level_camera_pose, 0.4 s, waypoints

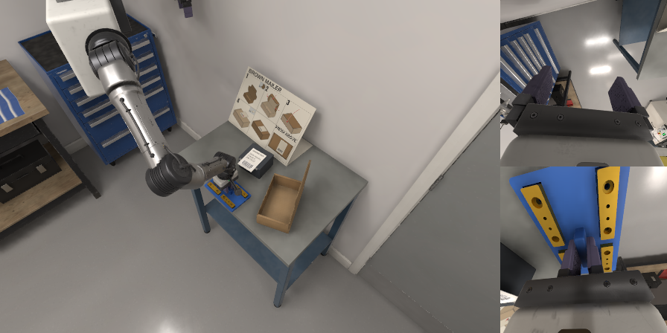R -110 1070 706, 0 100 0, -72 0 -69, 13. L -320 675 1481, 0 100 0, 39 0 -92, 94. Base. Camera 1949, -1 79 61, 100 1 0
R472767426500600500428500431013 L420669620500600500539500408094 B500500500

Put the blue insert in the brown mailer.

R482749423500600500467500406007
